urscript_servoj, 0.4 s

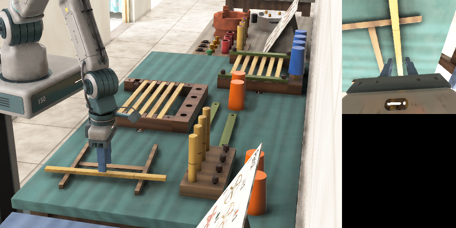R joints 30 45 3 105 -5 31 -41, 504 -235 830, -1 0 -100, 30 -95 0, 36. Torso joints 542. Base. Camera 1252 -1342 1542, -41 82 -40, 89 45 0
servoj([0.5239, 0.7836, 0.0520, 1.8339, -0.0803, 0.5333, -0.7198])
rq_move(172)
set_torso([0.542])
set_base([0.000, 0.000, 0.0000])

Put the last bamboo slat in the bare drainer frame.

servoj([0.5177, 0.7907, 0.0473, 1.8388, -0.0832, 0.5139, -0.7140])
set_base([0.000, 0.000, 0.0001])
